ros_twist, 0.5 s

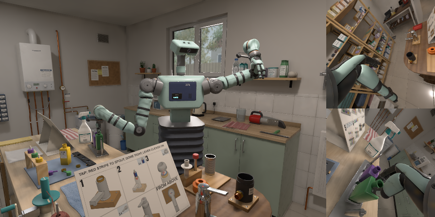R -32 -596 163, -3 -3 -100, -97 -24 3, 17, tips 13 23 104, 19 52 106, 3 52 105. L 318 366 561, 0 0 -100, -100 0 0, 81, tips 13 10 103, 18 -89 104, 3 -90 105. Base. Camera 1360 -246 571, -98 9 -17, 9 100 -1

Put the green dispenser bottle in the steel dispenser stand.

right_twist: {linear: {x: 0.000, y: -0.002, z: -0.010}, angular: {x: 0.00, y: 0.00, z: 0.00}}
right_gripper: {position: 0.002}
right_thumb: {thumb_x: 0.000, thumb_y: 0.000, thumb_z: 0.000}
right_index: {index_x: 0.000, index_y: 0.000, index_z: 0.000}
right_middle: {middle_x: 0.000, middle_y: 0.000, middle_z: 0.000}
left_twist: {linear: {x: 0.000, y: 0.000, z: 0.000}, angular: {x: 0.00, y: 0.00, z: 0.00}}
left_gripper: {position: 0.081}
left_thumb: {thumb_x: 0.000, thumb_y: 0.000, thumb_z: 0.000}
left_index: {index_x: 0.000, index_y: 0.000, index_z: 0.000}
left_middle: {middle_x: 0.000, middle_y: 0.000, middle_z: 0.000}
cmd_vel: {linear: {x: 0.000, y: 0.000}, angular: {z: 0.000}}
